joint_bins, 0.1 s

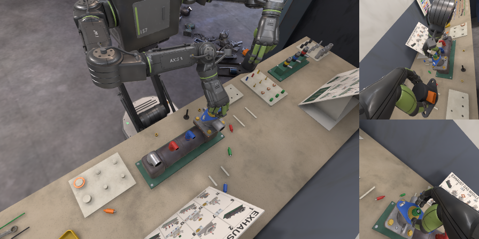R joints 98 17 -97 98 60 -80 86, 522 10 217, -1 -1 -100, 100 0 -1, 34, tips 15 22 124, 23 71 125, 6 71 125, -10 42 63, -22 41 57. L joints 79 59 -50 109 92 -84 4, 462 226 334, 0 0 -100, -71 70 0, 44, tips 15 -15 124, 23 -75 125, 6 -75 125, -10 -43 56, -22 -42 51. Torso joints 443. Base. Camera 769 -378 821, -40 35 -85, 58 81 6

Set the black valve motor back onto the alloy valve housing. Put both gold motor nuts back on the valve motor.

130 128 130 128 131 126 126 91 128 128 128 128 128 128 128 128 128 128 128 128 128 128 128 128 128 128 128 128 128 128 78 128 128 128 128 128 128 128 128 128 128 128 128 128 128 128 128 128 128 128
